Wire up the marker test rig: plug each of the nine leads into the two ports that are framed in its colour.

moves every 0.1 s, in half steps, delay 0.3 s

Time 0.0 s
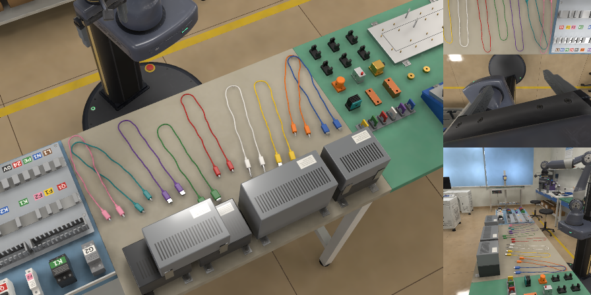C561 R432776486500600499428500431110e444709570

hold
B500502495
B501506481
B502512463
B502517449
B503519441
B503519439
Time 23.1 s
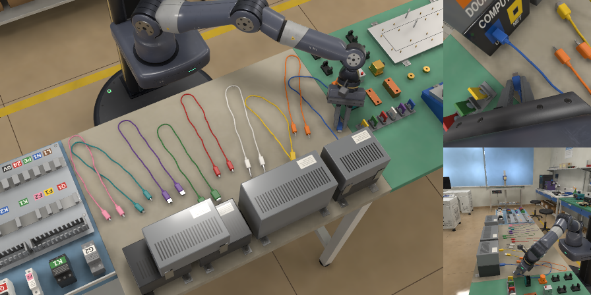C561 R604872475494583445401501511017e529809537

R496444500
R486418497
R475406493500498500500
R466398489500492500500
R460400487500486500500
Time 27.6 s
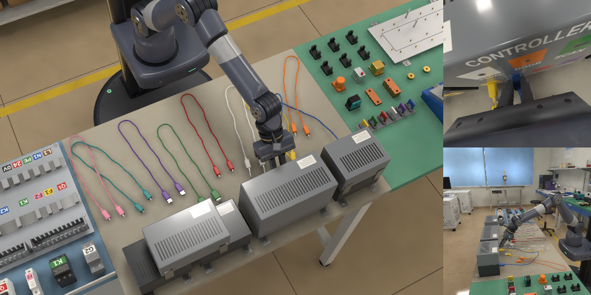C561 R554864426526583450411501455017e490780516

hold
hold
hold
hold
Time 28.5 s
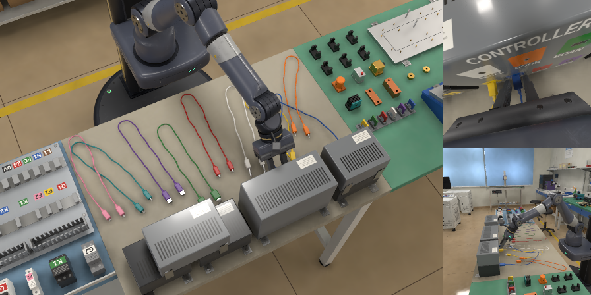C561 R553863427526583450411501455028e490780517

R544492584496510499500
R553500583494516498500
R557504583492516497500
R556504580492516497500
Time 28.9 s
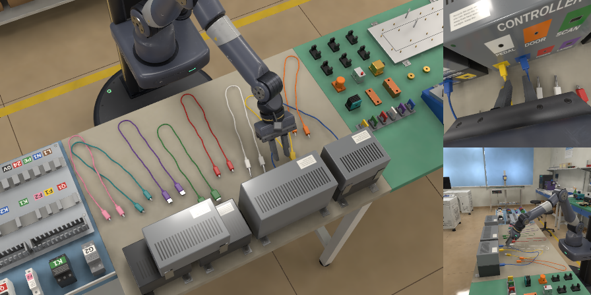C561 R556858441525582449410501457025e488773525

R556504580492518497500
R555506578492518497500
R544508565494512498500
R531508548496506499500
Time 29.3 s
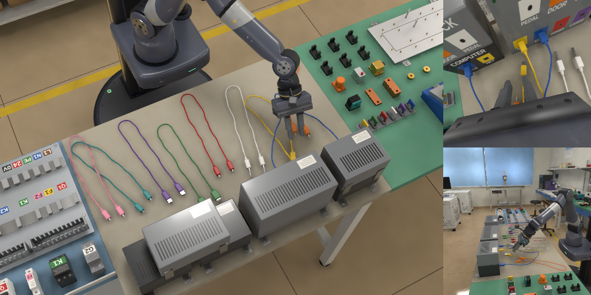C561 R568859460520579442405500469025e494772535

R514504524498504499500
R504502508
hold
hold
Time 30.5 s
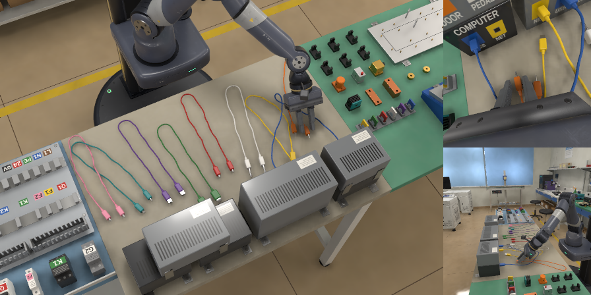C561 R578872470521577439405501468025e504777538

hold
hold
hold
hold
hold
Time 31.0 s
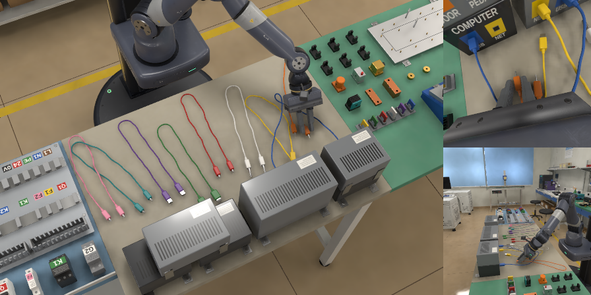C561 R578872470521577439405501467015e504778538

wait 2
R497474501
R504450501
R524434505501494498500
R547430506500490500500
R562430493500488500500
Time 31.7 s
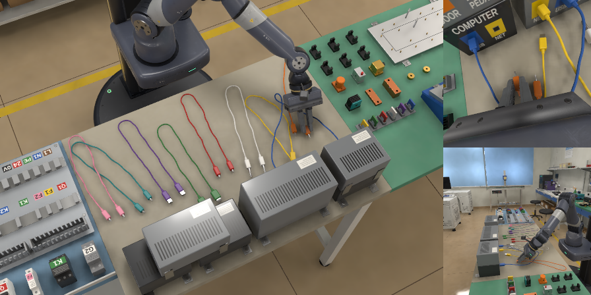C561 R578871470521577439405500467013e503777538

R570436477500486500500
R561444454498486499500
R550450444499488497500
R534466449
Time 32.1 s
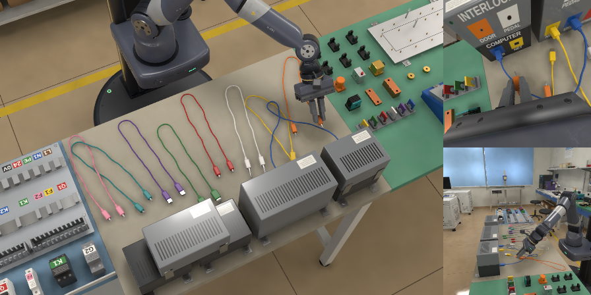C561 R588856471525577441408501462013e503776540

R521480459
R510492478
R501496492
hold
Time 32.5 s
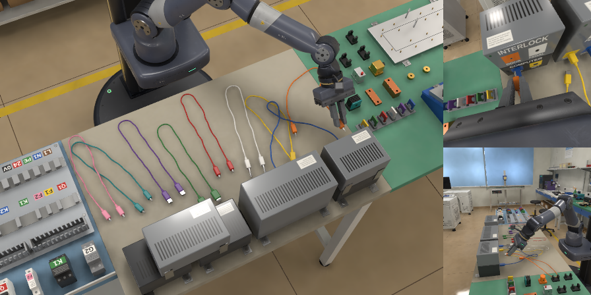C561 R599846460530577443411501454013e509783534

hold
R500498496
R502496490
R502498488
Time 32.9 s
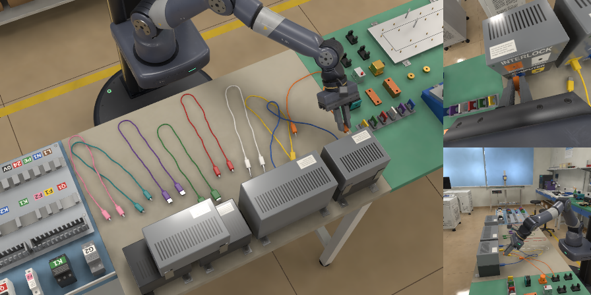C561 R601845457530576443411501454013e510786532

R503496491
R506496485
R508498479
R512496474
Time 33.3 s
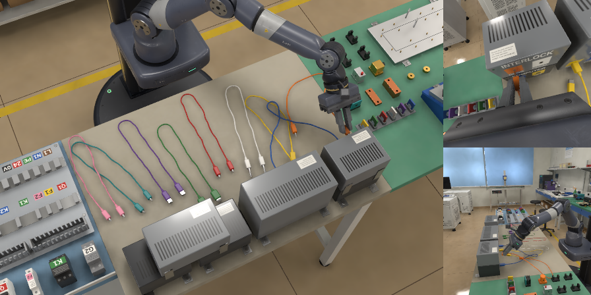C561 R602845455530576443411501454013e511787531

R512496474
R510496478
R508496484
R502496494
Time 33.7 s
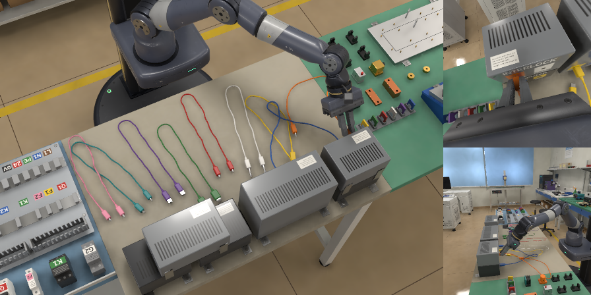C561 R603845452529577444411501455013e513791528

R499498504
R496496505
R496496505
hold
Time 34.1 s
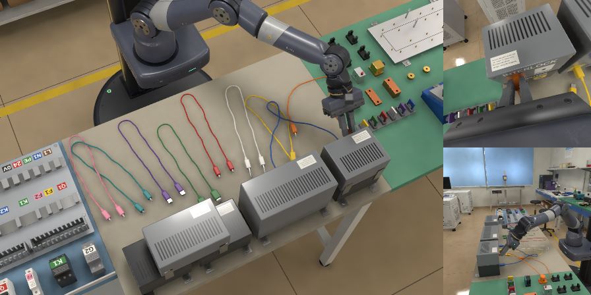C561 R603845452530577443411501455013e514792528

hold
R497496503500500500512
hold
hold
hold
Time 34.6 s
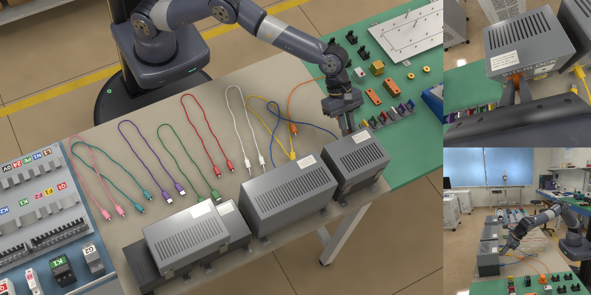C561 R603845452530576443411501454013e513791528

hold
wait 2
R487482519
R472466535
R443462528
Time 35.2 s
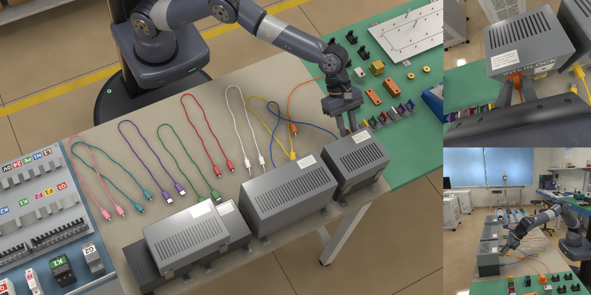C561 R603845452530576443411501454025e513790529

R414476507
R400502489500506500500
R396526481500512500500
R399542480502514501500
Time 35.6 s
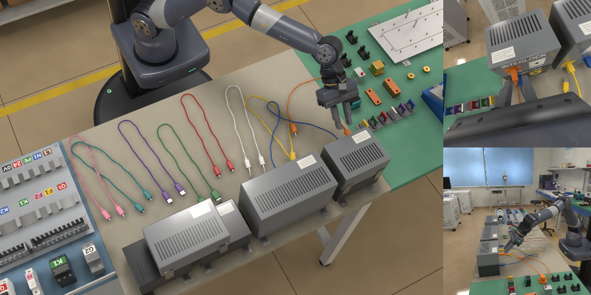C561 R597840457530576443411501454025e506782533

R401546479502514501500
R401546479499514502500
R401546479499514502500
R401546479500514500500
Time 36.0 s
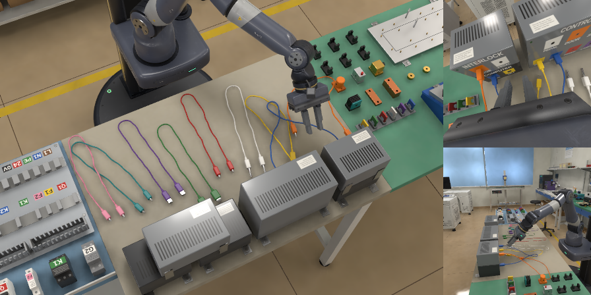C561 R575844453526576441408501461025e494772534

R405544480500514500500
R420538486500510500500
R440530489
R466514494499502502500
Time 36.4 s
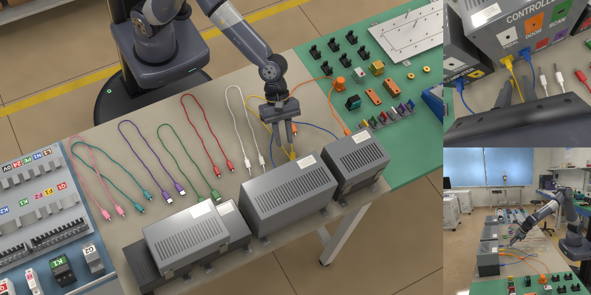C561 R554855448520576438404501470025e487769533

R488504498
hold
hold
hold
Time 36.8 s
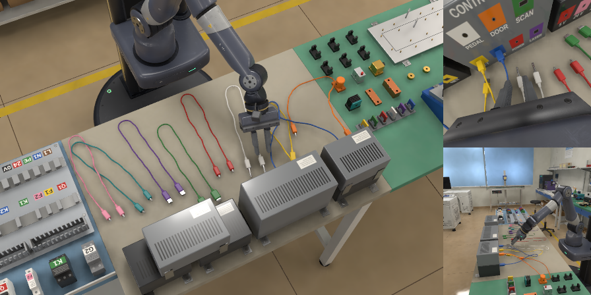C561 R541862445517576437403501475025e483768532

hold
R501520492501500498494
R501540485
R500546487
R500536496500502500500
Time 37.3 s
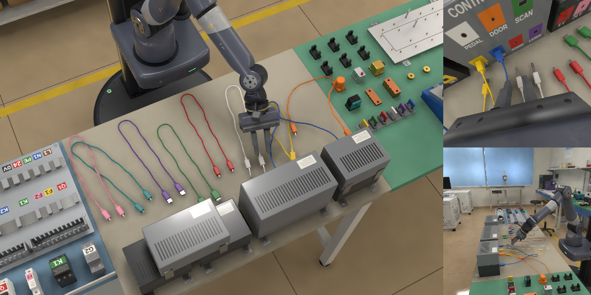C561 R541862444516576437403500475025e483768531

R497522501
R499506502
hold
R499498502500498500481
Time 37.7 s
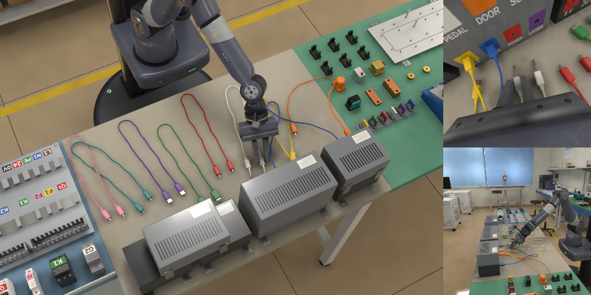C561 R541872442516577438403501476019e487772527

R497498501
hold
hold
hold
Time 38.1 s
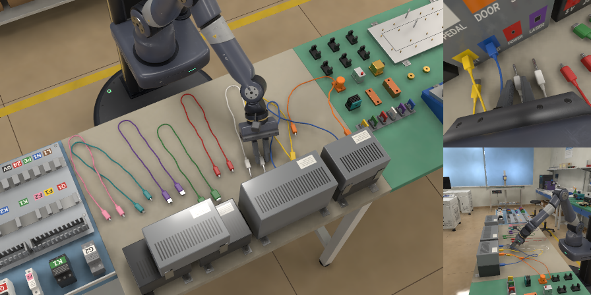C561 R542872442516577438403501475014e487772526

hold
R497476509
R496450518500496500500
R505424515500486500500
R521410501500478500500
R545410487503474499500
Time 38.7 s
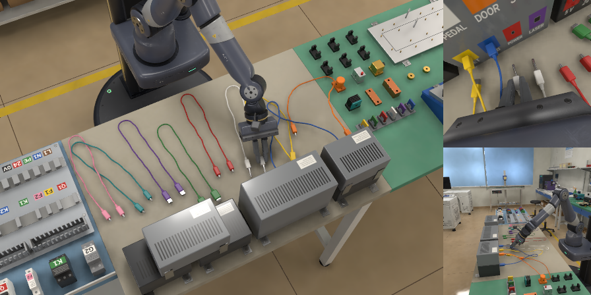C561 R541870443516576438403501475013e486771527

R563422480503474499500
R556448476500484500500
R538470473
R517488483
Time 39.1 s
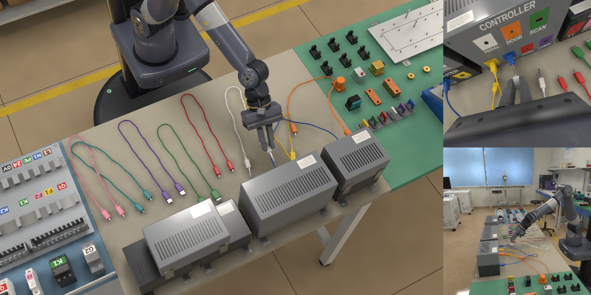C561 R547852443525577441408501462013e481767533

R505494493
hold
R497500501
hold
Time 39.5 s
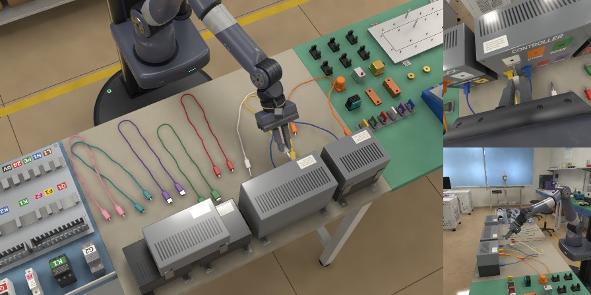C561 R556845439529577443411501455013e484769530

hold
R499498497
R502498494
R502498494
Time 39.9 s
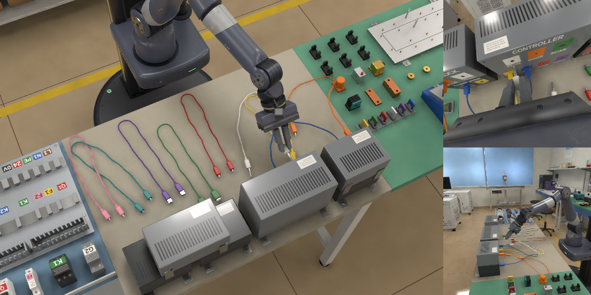C561 R556845439529577443411501455013e484769530

R502498494
R501498492
R501498492
R500498494
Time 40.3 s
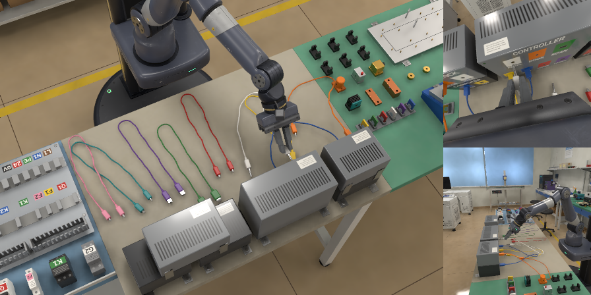C561 R556845438529577443411501455013e485770529

R501498496
R501498498
hold
hold
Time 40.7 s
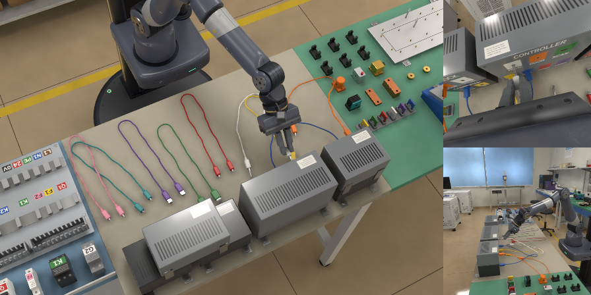C561 R557845436529577443411501455013e485771528

R504498489
R508498479
R511498476
R512498474
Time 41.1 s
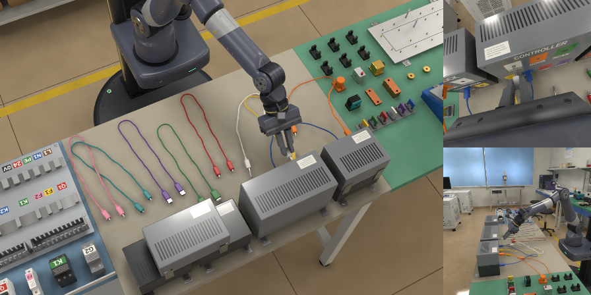C561 R558845435529577443411501455013e486771528

R513498471498498499500
R517498466
R515498469
R509498482
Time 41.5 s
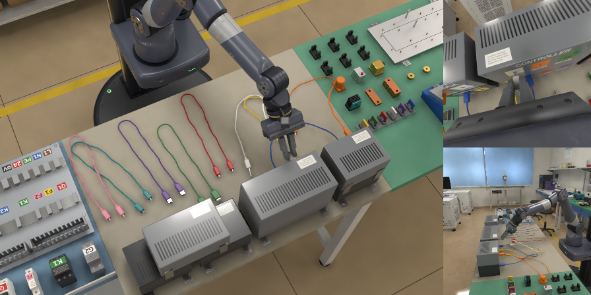C561 R559845432528578444411501455013e488774525

R502496494
R499496504
R496496505
hold
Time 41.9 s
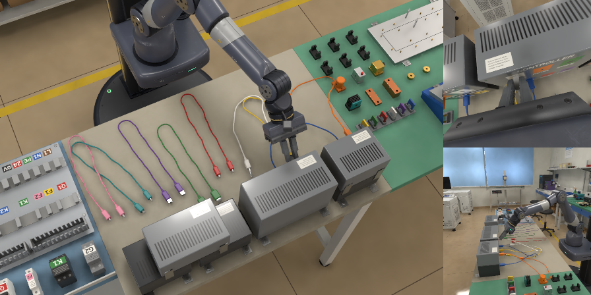C561 R560845430528578444411500455013e489776523

hold
R497496503500500500512
hold
hold
hold
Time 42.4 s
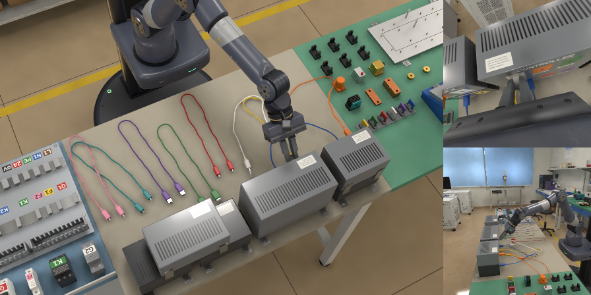C561 R560845430529577443411501455013e488774523

hold
hold
hold
R491484518
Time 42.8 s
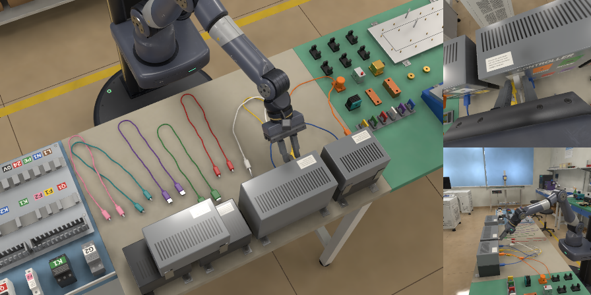C561 R560844430529577443411501455025e488774524

R484470539
R489468564498502499500
R503482580498506499500
R515508587500514500500
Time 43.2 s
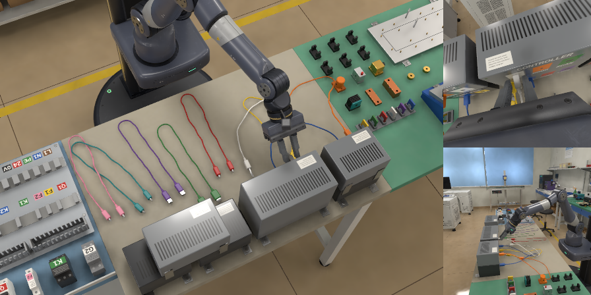C561 R560844431529577443411501455025e487773525

R518534583500520500500
R522552580500524500500
R521558576498524499500
R522560574499522497500
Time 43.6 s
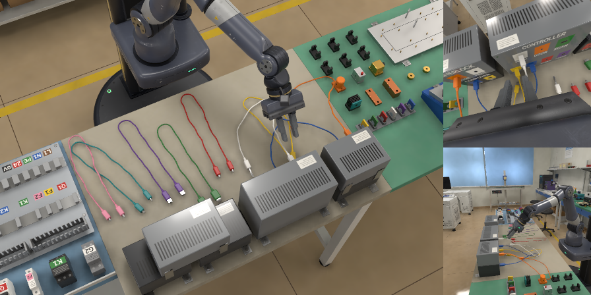C561 R560841447527576441409501459025e484767535

R519558569501522498500
R515548559500516500500
R511536545500510500500
R506518524
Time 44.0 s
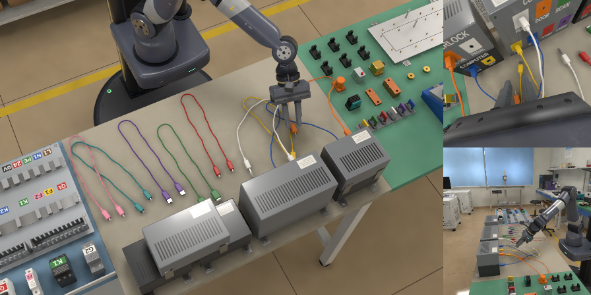C561 R565853464517576437403501475025e491768541

hold
hold
hold
R497520490500490500495
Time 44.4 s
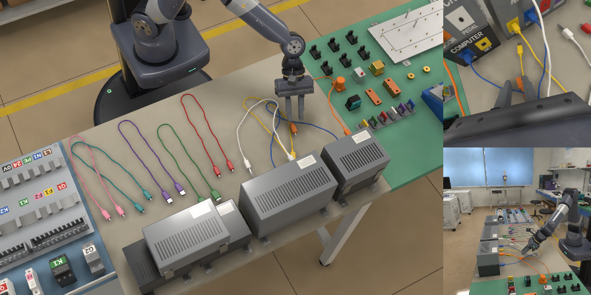C561 R568861474511576436401501484025e497771543

R498542482502484501500
R497548486502488501500
R500538496
R498522499
